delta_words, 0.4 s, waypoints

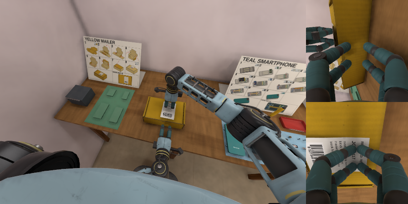R 97 550 371, 1 100 3, 20 -3 98, 0, tips 18 -8 128, 19 8 128, -19 8 128, -19 -8 128. L 69 588 228, 19 36 92, -7 93 -35, 20, tips 19 18 131, 19 -18 131, -19 -18 131, -19 18 131. Base. Head 12 55. Camera 629, 0 82 57, 100 0 0

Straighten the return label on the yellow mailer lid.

R left 4 down 10 near 24 tipnear 1 open 10t500495502i500504502m500504502r500496502 L right 4 down 1 away 16 tipnear 1 open 1t500500500i500500500m500500500r500500500 B500500500
